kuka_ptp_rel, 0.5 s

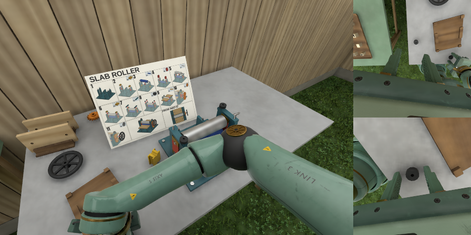R joints 77 -10 -106 96 -142 97 -22, 272 115 18, 0 0 -100, 97 23 0, 48. L joints 109 92 -78 124 157 -139 -81, 326 421 303, 1 -1 -100, 19 -98 2, 44. Torso joints 321. Base. Head -6 43. Camera 155 -8 562, 73 -7 -68, -10 -100 0

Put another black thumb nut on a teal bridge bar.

R: PTP_REL {A1 0.03, A2 -0.08, A3 0.05, A4 -0.15, A5 0.12, A6 0.05, A7 -0.14}
R: GRIP(19.7)
